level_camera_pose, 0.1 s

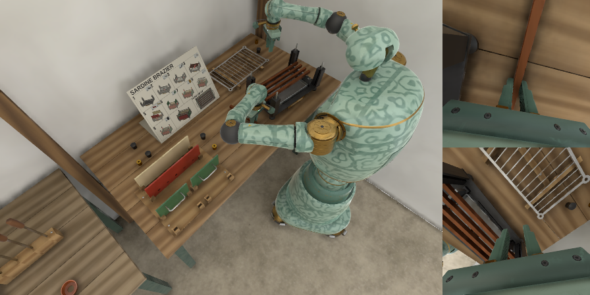R 221 919 1175, -1 100 -1, -27 1 96, 28. L 127 1095 827, 0 100 0, -68 0 -73, 14. Base. Camera 1912, -3 85 52, 100 4 0
R555730544499600499473501596028 L532774457500600500432500427014 B500500500

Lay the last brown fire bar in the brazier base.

L532770457500600500430500428000
